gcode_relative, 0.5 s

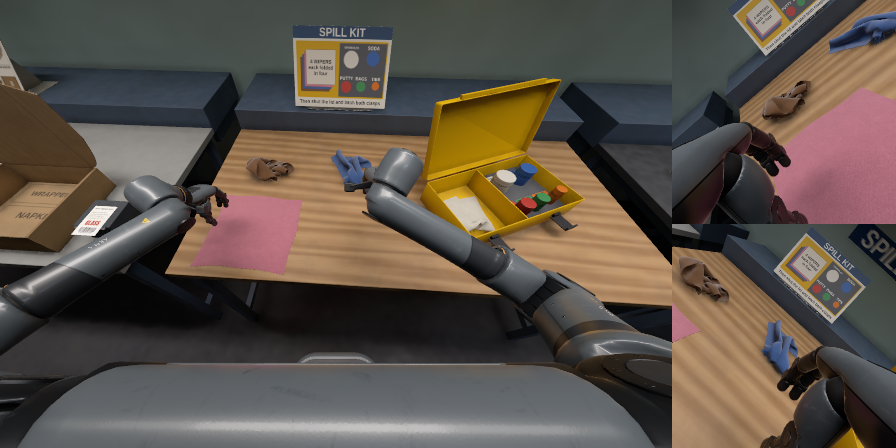R 540 -95 184, 0 -1 -100, 100 3 0, 54, tips 17 11 124, 27 82 125, 6 82 125, -13 40 67. L 549 367 110, 2 0 -100, -100 8 -2, 53, tips 17 -12 124, 27 -82 125, 6 -82 124, -13 -41 66. Base. Head 0 55. Camera 122 0 660, 57 0 -82, 0 -100 0

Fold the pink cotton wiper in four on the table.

T1 G91 G1 X-0.2 Y102.6 Z-30.0 A0.3 B-0.3 C-3.2 S54.5
T2 G91 G1 X14.4 Y41.3 Z-28.2 A0.0 B0.0 C0.0 S53.7
